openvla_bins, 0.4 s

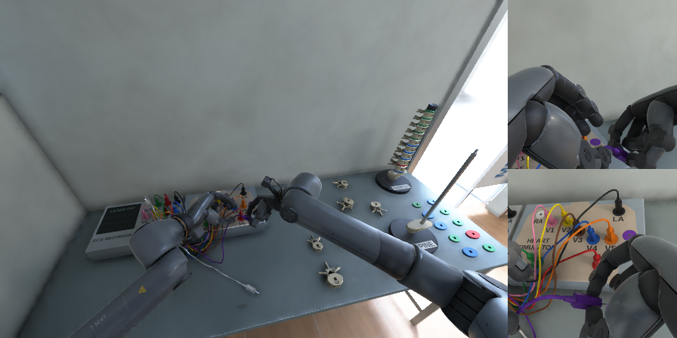R -15 162 650, -62 76 17, -6 -27 96, 1, tips 17 34 107, 25 57 108, 6 45 63, -14 43 57. L -66 123 594, 67 35 65, 7 84 -54, 23, tips 17 -27 123, 25 -67 124, 6 -67 124, -13 -40 67. Base. Camera 668, 0 -80 -61

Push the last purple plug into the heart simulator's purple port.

128 128 126 128 128 128 0 128 128 128 128 128 128 128 128 128 128 128 128 128 128 128 128 128 128 62 128 128 128 128 128 128 128 128 128 128 128 128 128 128 128
